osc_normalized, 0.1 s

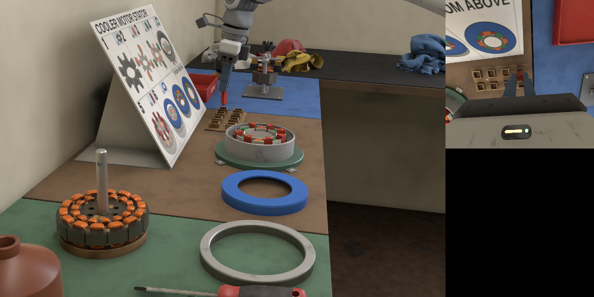R 595 -552 76, 14 -2 -99, -13 -99 0, 14. Camera 581 747 382, 1 -94 -34, -100 -2 5

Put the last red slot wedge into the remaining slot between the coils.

[-0.006, 0.041, 0.058, -0.001, -0.001, 0.042, 0.86]
